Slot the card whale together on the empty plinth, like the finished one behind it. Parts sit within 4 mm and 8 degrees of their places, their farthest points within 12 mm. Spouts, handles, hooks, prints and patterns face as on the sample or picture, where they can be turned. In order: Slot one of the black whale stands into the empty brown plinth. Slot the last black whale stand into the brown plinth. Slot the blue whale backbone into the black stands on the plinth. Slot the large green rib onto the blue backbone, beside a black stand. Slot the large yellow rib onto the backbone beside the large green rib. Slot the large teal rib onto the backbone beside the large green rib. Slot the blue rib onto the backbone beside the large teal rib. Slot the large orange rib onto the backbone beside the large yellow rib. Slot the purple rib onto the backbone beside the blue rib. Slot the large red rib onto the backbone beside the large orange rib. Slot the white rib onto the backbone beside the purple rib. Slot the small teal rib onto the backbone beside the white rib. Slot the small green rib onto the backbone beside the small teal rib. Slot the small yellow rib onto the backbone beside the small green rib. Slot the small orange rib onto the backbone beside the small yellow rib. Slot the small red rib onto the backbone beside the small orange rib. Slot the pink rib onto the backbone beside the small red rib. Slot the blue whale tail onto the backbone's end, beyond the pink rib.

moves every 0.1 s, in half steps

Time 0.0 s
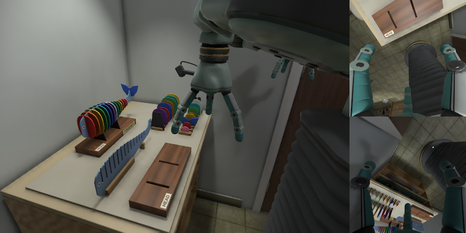C526 R627547457500600500479500402142t500418647i571541647m429541647e563505439 L525556356500600500520500598142t500582647i571459647m429459647e527495285

R502498497 L502498497
B503500499
B512500497
B523499493
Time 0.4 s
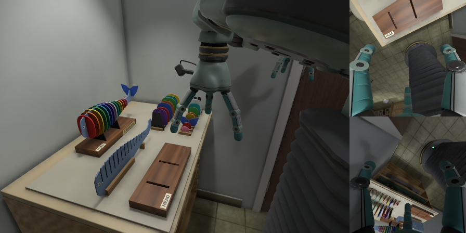C526 R627547458499600500479500402142t500418647i571541647m429541647e562505439 L523555356500600500521500598142t500582647i571459647m429459647e525495286

B535499489
B543499487
B549499485
R499496497 B551498485
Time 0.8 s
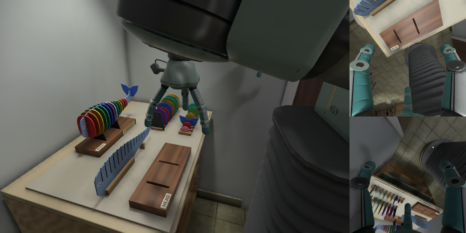C526 R612547462500600500475500403142t500418647i571541647m429541647e550506445 L505556365500600500525500597142t500582647i571459647m429459647e508495294

B550498485
B546499487
B538499488
B528499491
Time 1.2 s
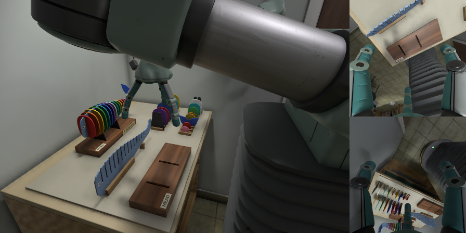C526 R600547467500600500472500404142t500418647i571541647m429541647e537505453 L490556374500600499528500596142t500582647i571459647m429459647e489495303

B516499495
hold
hold
hold
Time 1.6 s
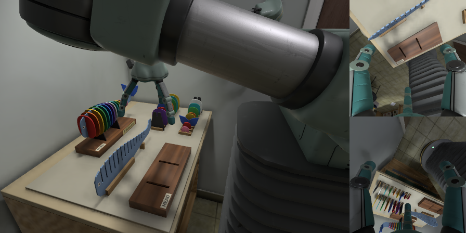C526 R600547468500600500471500404142t500418647i571541647m429541647e534505456 L489555375500600500529500596142t500582647i571459647m429459647e484494305

hold
hold
hold
hold
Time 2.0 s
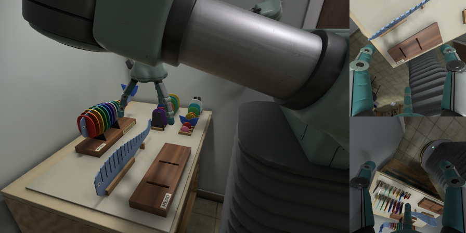C526 R599547468500600500471500404142t500418647i571541647m429541647e534505455 L488556376500600500529500596142t500582647i571459647m429459647e485495305

hold
hold
R493496496t500507500i494496500m506496500 L491500482506490492500t500492500i493504500m507504500
R482498495t500512500i490494500m510494500 L479504467510480482500t500488500i489506500m511506500
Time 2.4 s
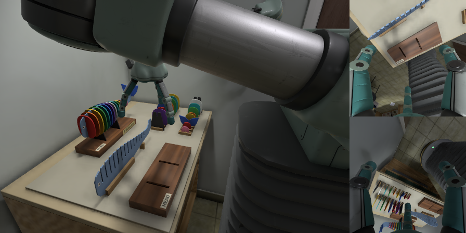C526 R599547468500600500471500404139t500422647i567539647m433539647e534505455 L488556375502600501527499596138t500577647i567461647m433461647e484495305

R470498494t500511500i490494500m510494500 L466510453515470474500t500489500i490506500m510506500
R467498492t500509499i491495499m509495499 L462510445516466472500t500491500i491505500m509505500
R467496492t500506500i491495500m509495500 L463510444516464470500t500494500i490506500m510506500
R467496492t500505500i490495500m510495500 L466508443516464470500t500495500i490506500m510506500
